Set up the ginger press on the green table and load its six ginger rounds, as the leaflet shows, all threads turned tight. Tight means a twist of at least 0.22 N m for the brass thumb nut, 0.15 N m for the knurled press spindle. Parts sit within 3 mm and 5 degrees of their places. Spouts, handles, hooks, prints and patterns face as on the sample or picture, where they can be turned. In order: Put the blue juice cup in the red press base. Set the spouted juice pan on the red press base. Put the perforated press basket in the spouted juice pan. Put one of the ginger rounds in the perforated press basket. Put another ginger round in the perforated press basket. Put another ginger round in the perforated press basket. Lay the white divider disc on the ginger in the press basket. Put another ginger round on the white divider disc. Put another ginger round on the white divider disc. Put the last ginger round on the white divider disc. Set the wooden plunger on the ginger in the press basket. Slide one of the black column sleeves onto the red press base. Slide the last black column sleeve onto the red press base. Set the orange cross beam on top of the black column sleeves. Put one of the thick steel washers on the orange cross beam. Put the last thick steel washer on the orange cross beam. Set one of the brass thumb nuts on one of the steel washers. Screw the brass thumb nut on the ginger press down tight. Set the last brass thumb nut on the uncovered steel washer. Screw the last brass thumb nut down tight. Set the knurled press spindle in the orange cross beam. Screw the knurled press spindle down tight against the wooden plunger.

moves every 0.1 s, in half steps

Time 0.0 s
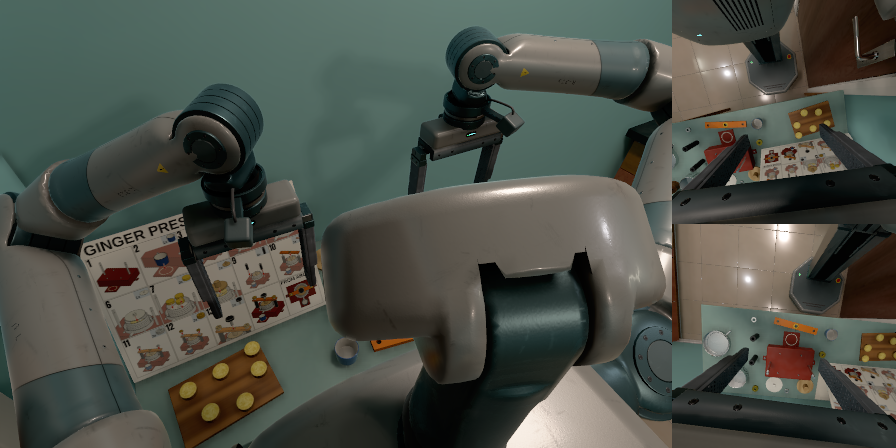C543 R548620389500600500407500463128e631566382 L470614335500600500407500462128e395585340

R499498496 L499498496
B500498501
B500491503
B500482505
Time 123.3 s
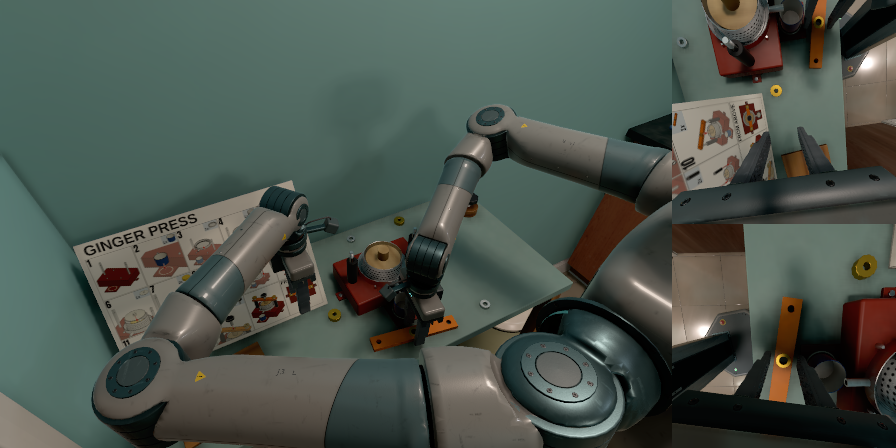C543 R538708375500600500474500597048e585613441 L473677378500600500542500409050e443610299

R504498499500500500482
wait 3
R502498499500500500495
hold
R502494499 L502494499
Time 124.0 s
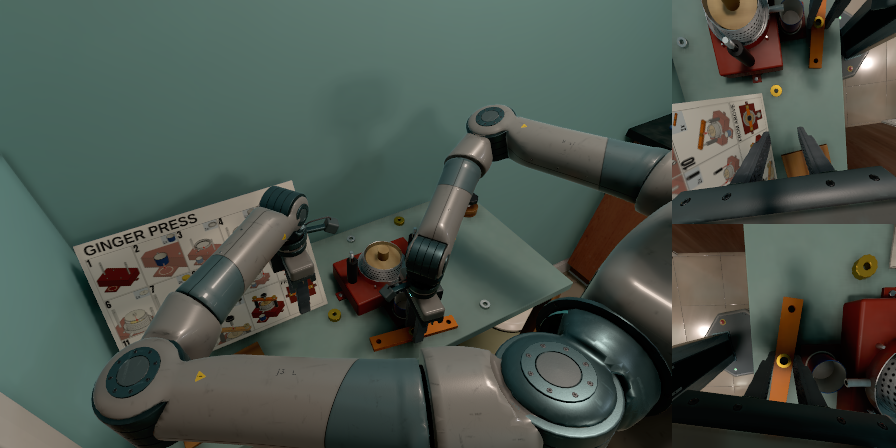C543 R538708375500600500474500597033e584613440 L473677378500600500542500409050e443610299

R503472501 L496480495
R501444504500498500500 L488468492
R499414513500494500500 L479474485
R495396526500492500500e519418520 L473490481
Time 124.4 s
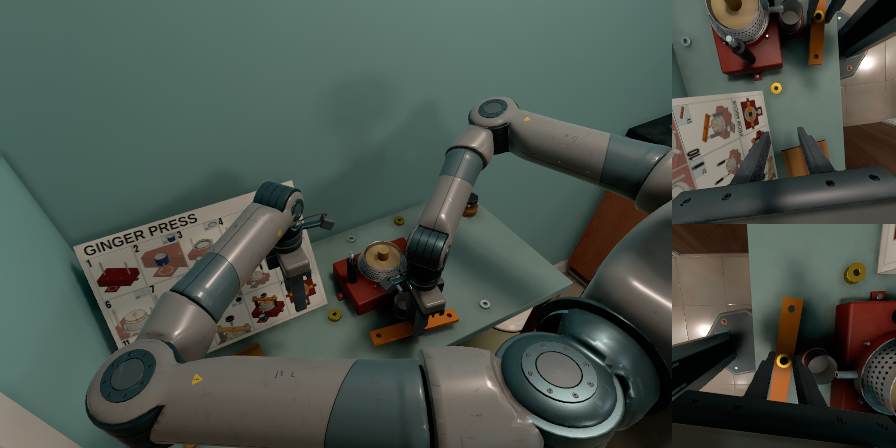C543 R538700376500600500473500596033e585607442 L470673377500600500542500409050e443608297

R488392546500490500500 L479510485
R481396561500490500500 L488520492
R475408577500490500500 L497522497
R470418587500490500500
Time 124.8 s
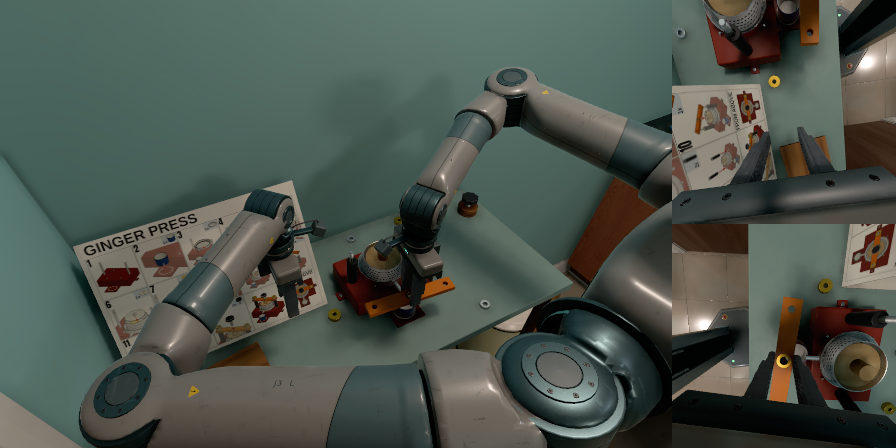C543 R535682386500600500467500594033e591593446 L467676375500600500542500409050e443609294

R472426591500492500500 L504504500500500500500
R473432588501492502500
R475438579501492502500 L504498499
R479448566500490500500
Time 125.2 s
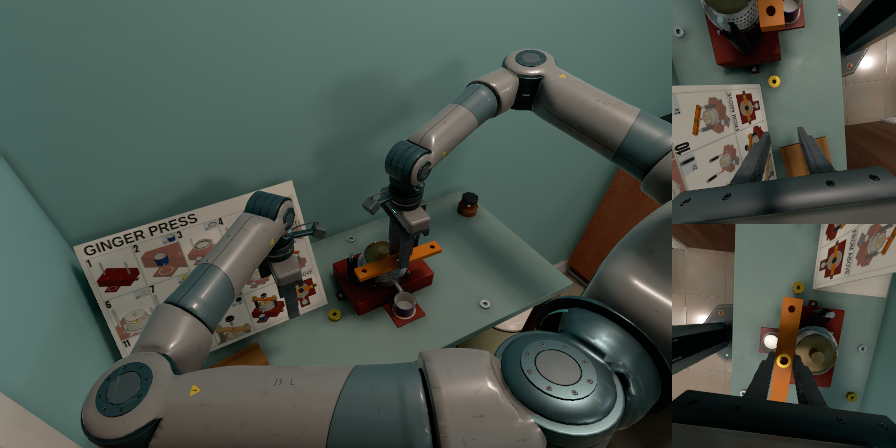C543 R529670402500600499461500592033e599586450 L467677375500600500542500409050e443609293

R482460552
R488470539502496499500
R493484524503498501500
R499494513
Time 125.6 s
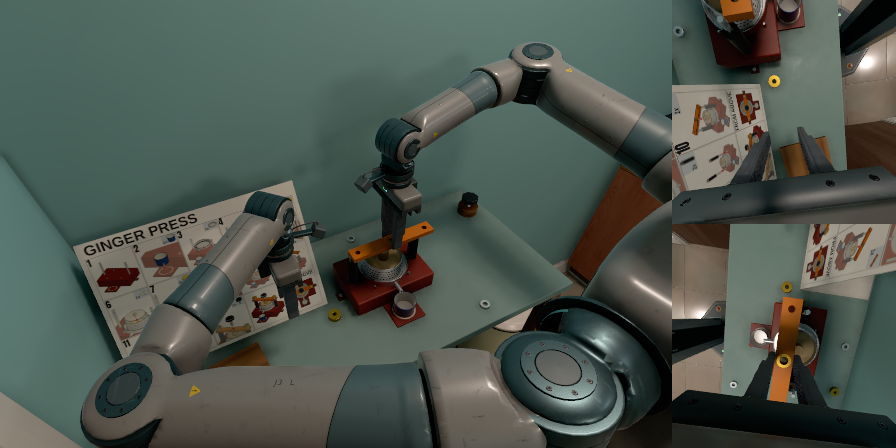C543 R526664410500600500458500591033e601584450 L467677375500600500542500409050e443609293

hold
hold
hold
hold
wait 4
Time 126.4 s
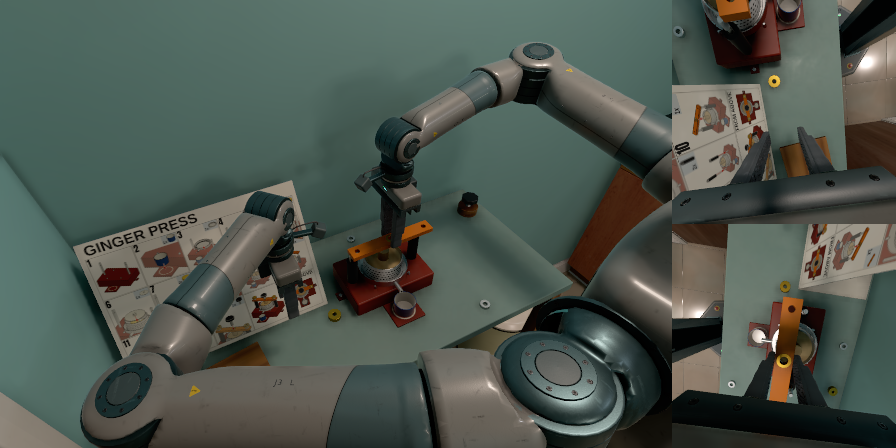C543 R526664411500600500458500591033e601584450 L467677375500600500542500409050e443609293

R493506520
R481514540
R481518540
R491518525
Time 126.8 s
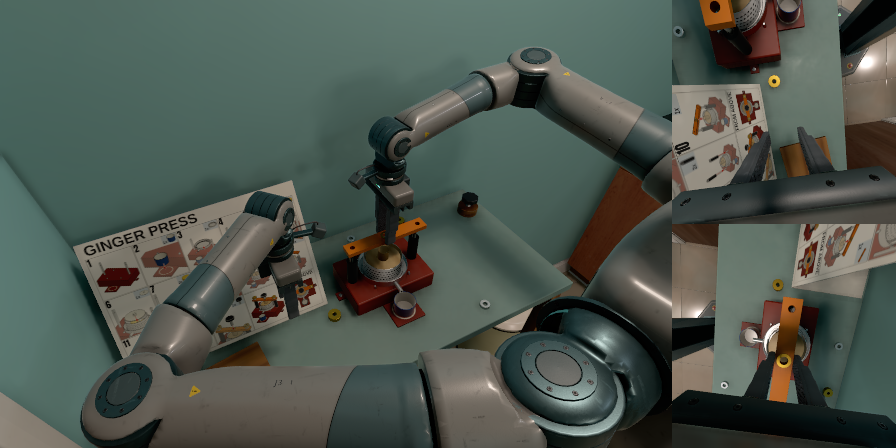C543 R523667417500600500458500591033e601586450 L467677375500600500542500409050e443609293

R499516509
R503516501
R504524499e496516500
R503534497e493520499
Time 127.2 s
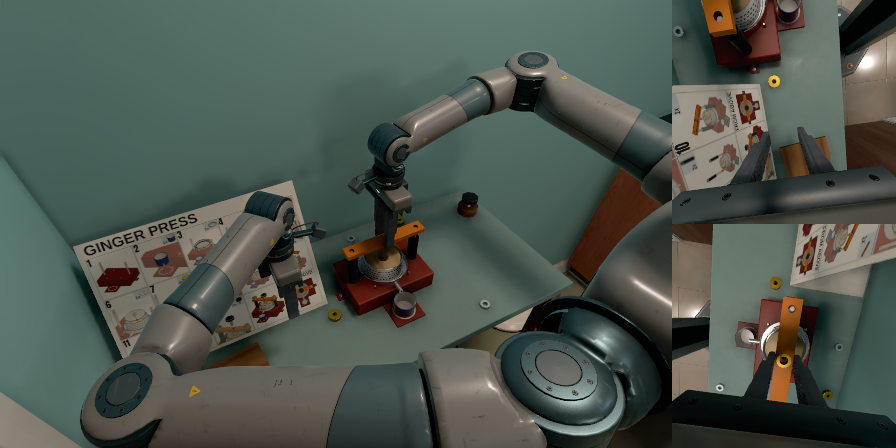C543 R523671417500600500458500591033e600588451 L467676375500600500542500409050e443609293

R502532499e493520499
R502524499e496518500
R502514499e498514501
R504506499e497506499
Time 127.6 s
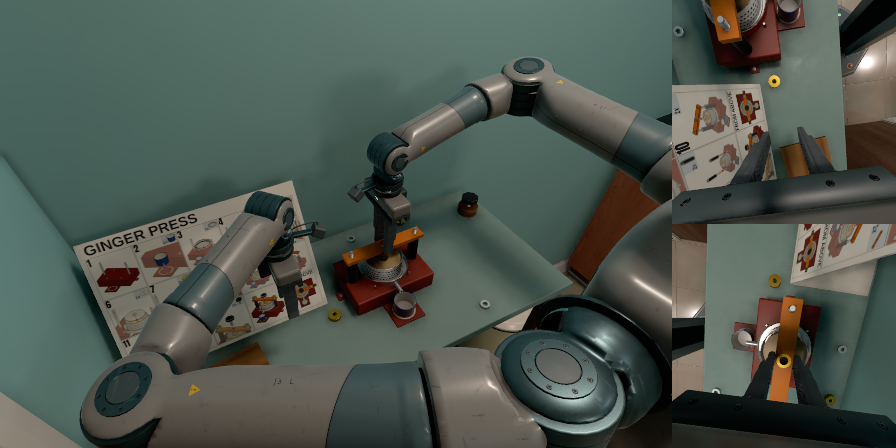C543 R523676417500600500458500591033e600591451 L467677375500600500542500409050e443609293

hold
R504498499
hold
hold
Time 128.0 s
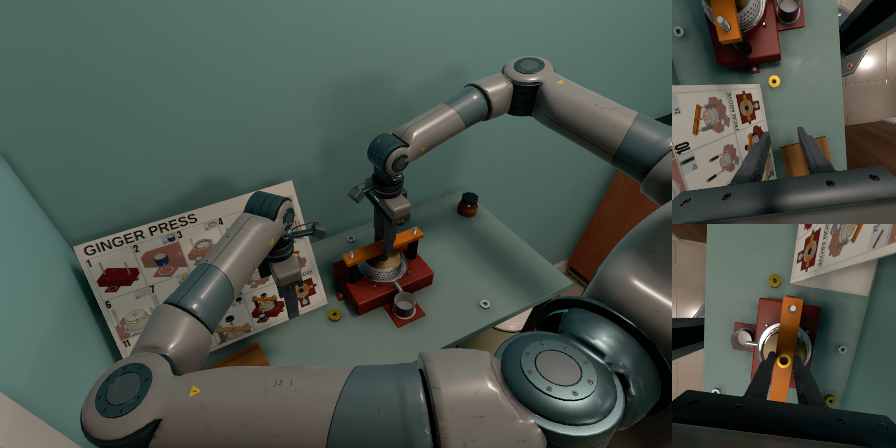C543 R523676417500600500458500591033e600591451 L467677375500600500542500409050e443609293

R504498499500502500511
L506496500
L524488501
R504494500 L548480507
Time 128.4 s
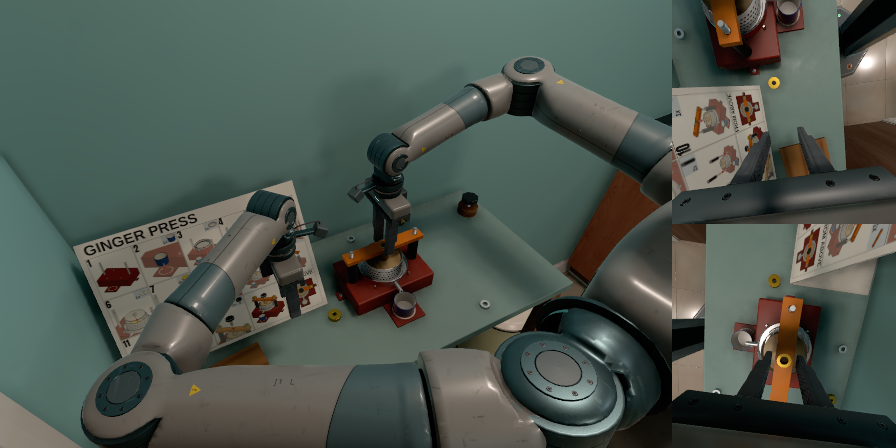C543 R523676417500600500459500591044e600591451 L469676375500600500542500409050e443609294

R505474502500496500500 L581490513e503500544
R511448506498494501500 L609506519e508508568
R531436524498488501500 L628518520e511516582
R556440549500484500500 L636522521500500500489e514522589
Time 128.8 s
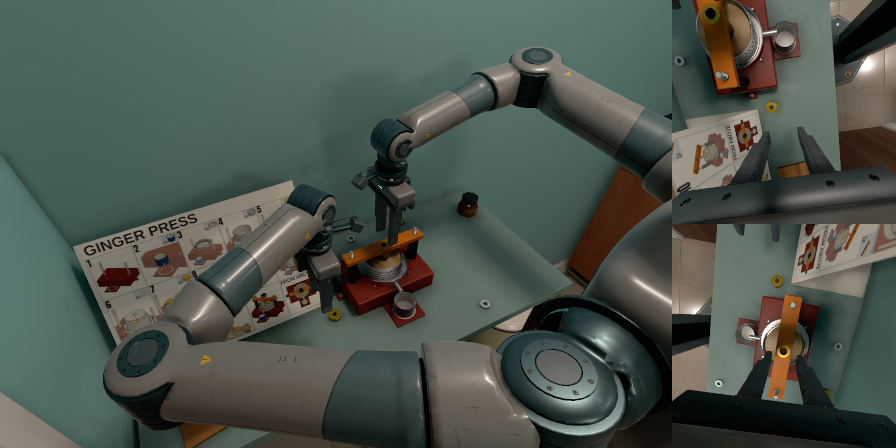C543 R526668420500600500455500589044e602587452 L488677378500600500542500409050e444610304

R579464570500480500500 L636524521
R590486580500478500506 L636524521
R595504583500478500500 L634524522
R596510584500478500500 L634524522
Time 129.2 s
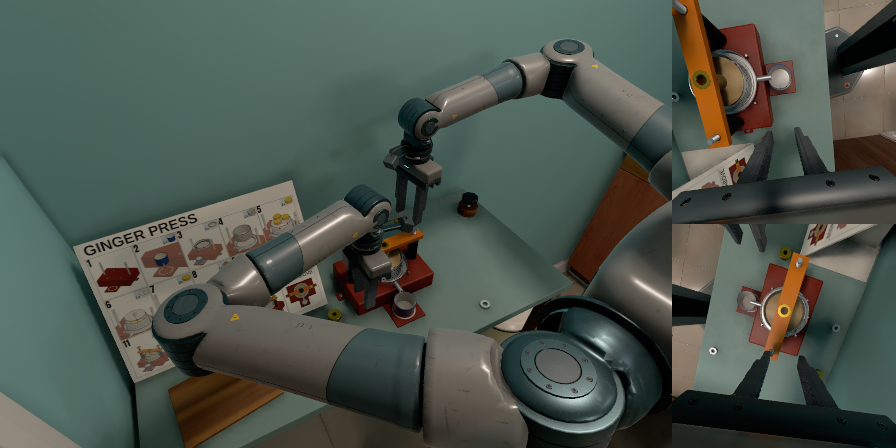C543 R542666434499600500443500582050e620585458 L512682382499600500542500409039e449615322

R596510584500478500500 L633524520
R598508584499478498500e602508520 L633524520
R597508582501478497500 L632524518
R595508583502478499500 L633524520
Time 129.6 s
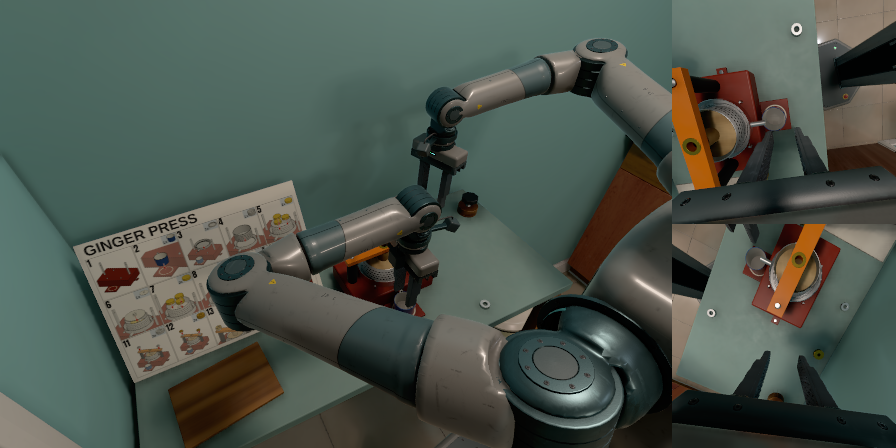C543 R559668449500600499432500573050e640587462 L535686386499600500542500409039e460622343

R595510583502478499500 L633524520
R593508583500478500500 L633524520e593532603
R590508580500478500500 L630522519
R586508576500478500500 L630522519
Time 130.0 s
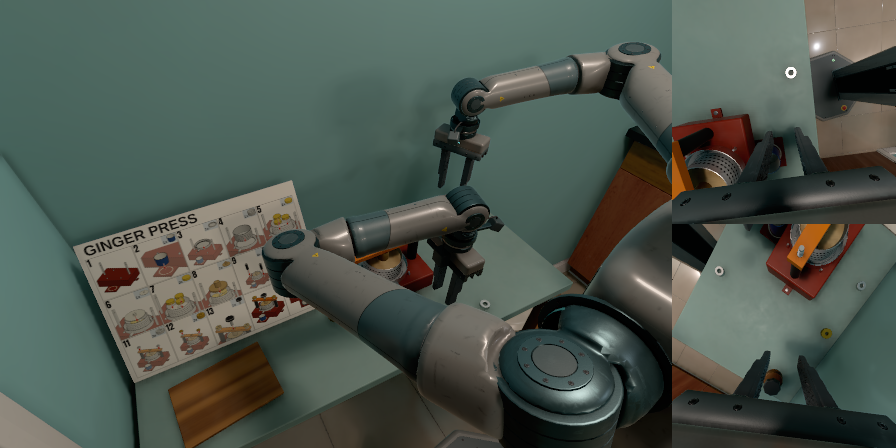C543 R576670465499600499422500563050e659590462 L559691390499600500542500409039e477628363

R575514565502478499500e564512494 L628524518
R560520554502480499500e547510494 L623524518
R539528534502484499500 L607526515
R522534517502490499500 L586530511
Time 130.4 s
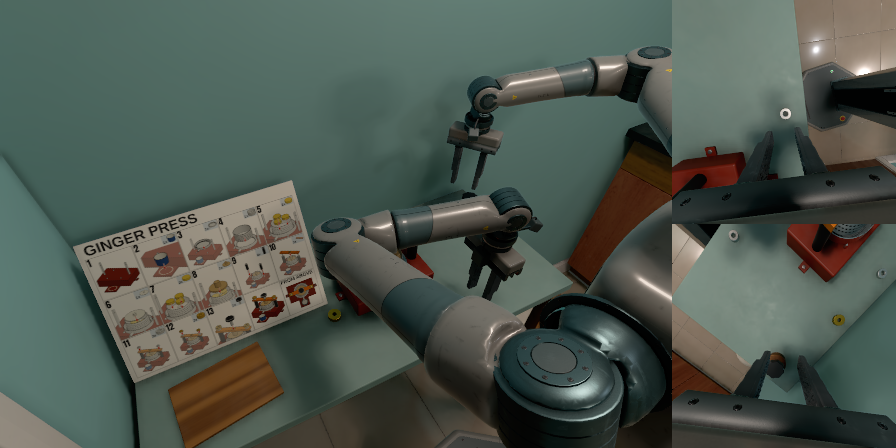C543 R587674474499600499415500553050e669592461 L581696393499600500542500409039e497634376

R507526506502494499500 L556536506
R500514500 L531538503
L513530499
L506516498
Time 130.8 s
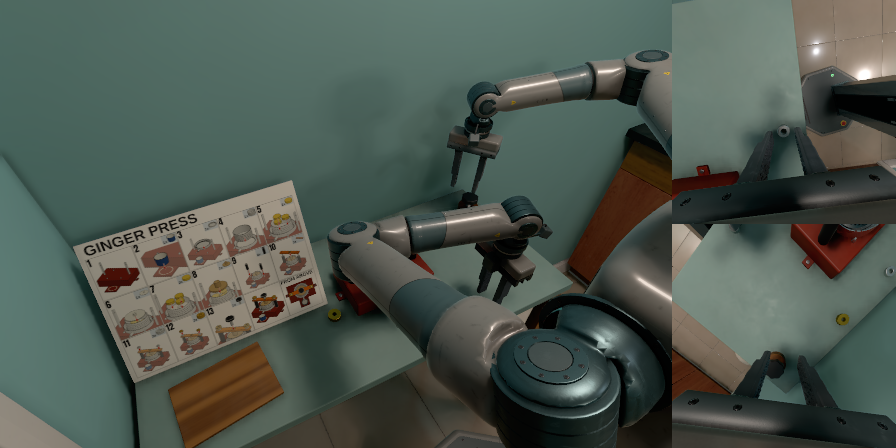C543 R587677475500600500414500552050e670594461 L587702394499600500542500409039e504638378

R500498496
hold
hold
hold
hold
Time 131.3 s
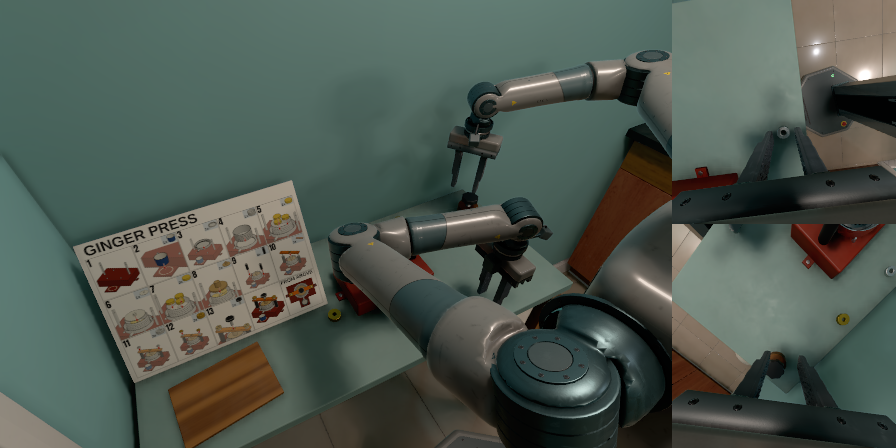C543 R587677474500600500414500552050e670594461 L587703394500600500542500409039e505639378

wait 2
R496496495 L496498495
hold
R496496495
hold
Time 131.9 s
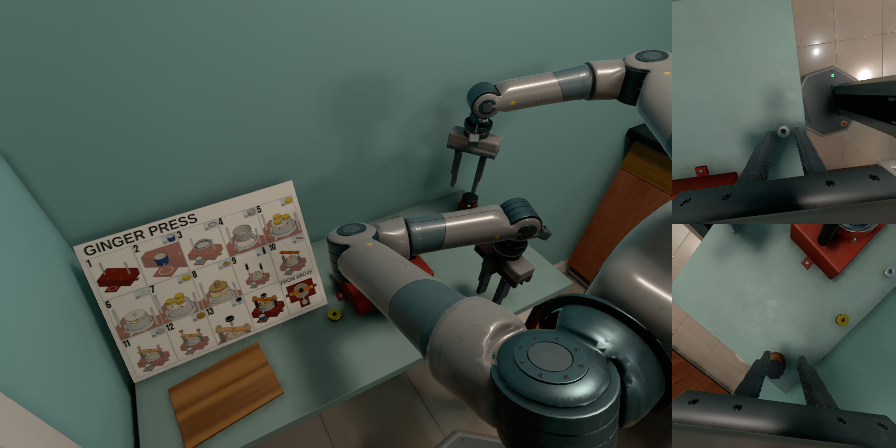C543 R587677474500600500415500552050e670594461 L587703394500600500542500409039e504639378

hold
hold
L499514498
L497528499
L497534499
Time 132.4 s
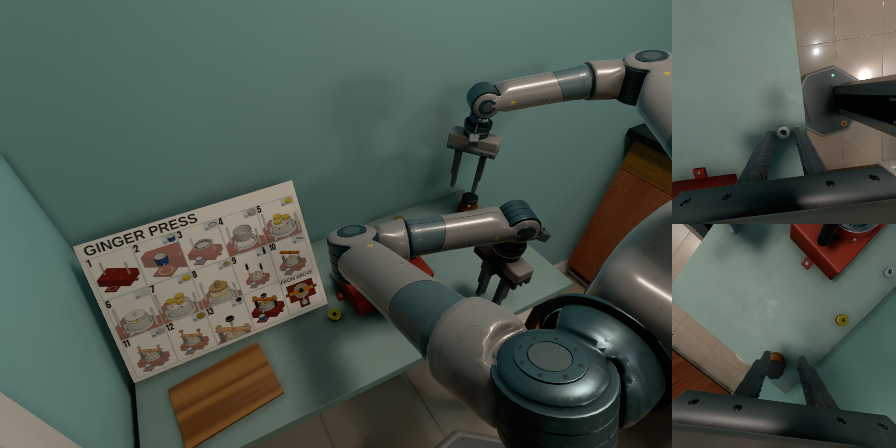C543 R587677474500600500414500552050e669594461 L587705394500600500542500409039e504640377

L497528499
L499518496
L499510498
L501504497
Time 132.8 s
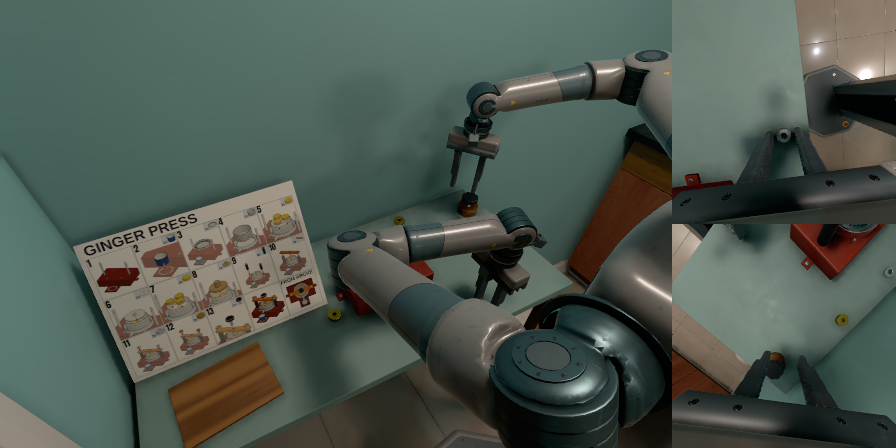C543 R586677474500600500414500552050e669594461 L586709394500600500542500409039e504642376

hold
hold
L499498498499500498484
hold
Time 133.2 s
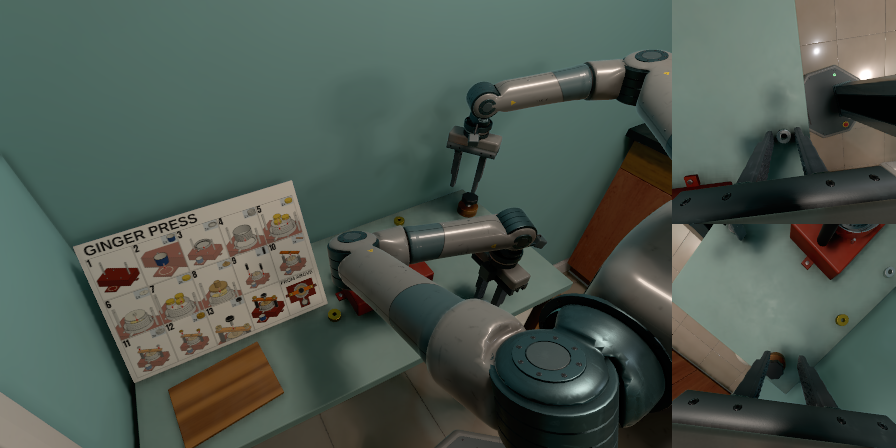C543 R587677474500600500414500552050e669594461 L586710394500600500542500409033e504643376

hold
L499498496500500500496
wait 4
L499494498
L499470498
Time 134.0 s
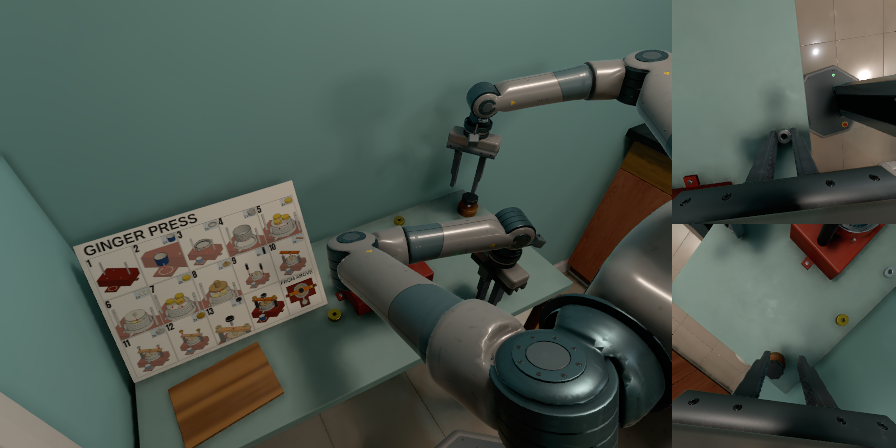C543 R586677474500600500414500552050e669594461 L586709394500600500542499409025e504643376

L496440500
L484408509
L467390520
L446390532
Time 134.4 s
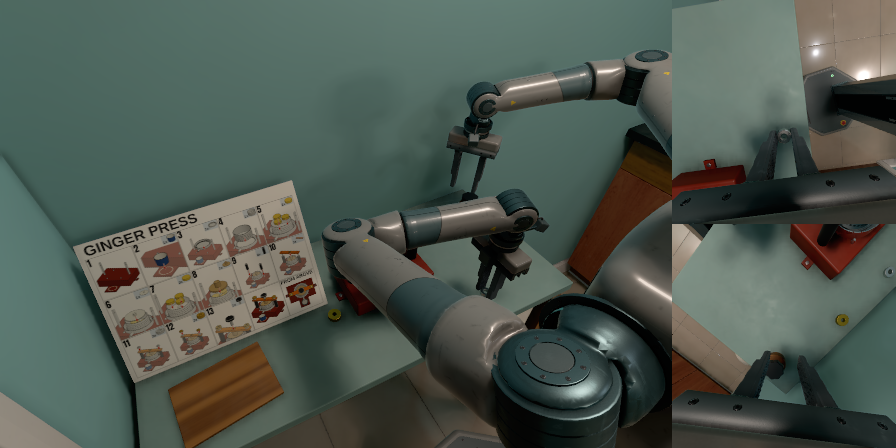C543 R587677474499600500414500552050e669594461 L584695396500600500542500409025e501634378

L429400543
L414414554
L406424561
L403430564
